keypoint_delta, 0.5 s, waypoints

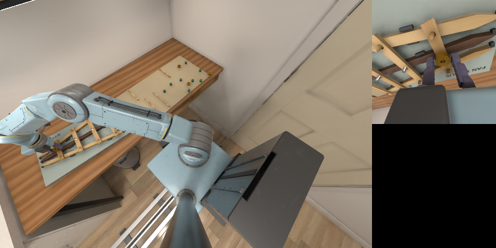R -640 611 168, 0 100 0, -89 0 -46, 31. Base. Camera 1546, 0 90 44, 100 0 0

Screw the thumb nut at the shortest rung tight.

R498501499471499487527499514 B500500500
